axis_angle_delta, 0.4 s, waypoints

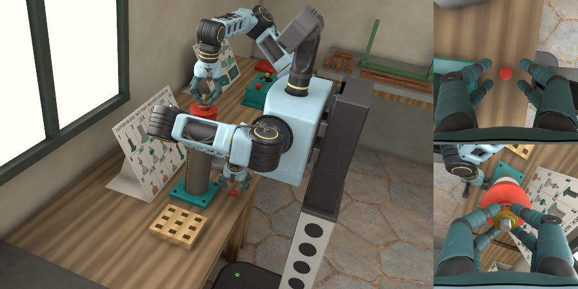R 339 -16 391, -1 0 -100, 90 44 -1, 13, tips 19 -14 129, 19 14 130, -19 15 130, -19 -15 130. L 207 -74 53, 4 -42 -91, -99 -11 0, 39, tips 19 27 131, 19 -27 131, -19 -28 131, -19 27 131. Base. Camera -81 1073 954, 26 -80 -53, -92 -37 11

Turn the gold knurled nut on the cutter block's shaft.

right position: 0.0 0.1 0.1; rotation: 0.00 0.00 -1.00 22.1; gripper: 0.0; thumb: -0.1 1.8 -0.9; index: 0.0 -3.0 -1.7; middle: 0.0 -3.0 -1.7; ring: 0.0 3.0 -1.7
left position: 0.0 0.0 0.0; gripper: 3.8; thumb: 0.0 0.1 0.0; index: 0.0 0.0 0.0; middle: 0.0 0.0 0.0; ring: 0.0 0.1 0.0
base: 0.0 0.0 0.0
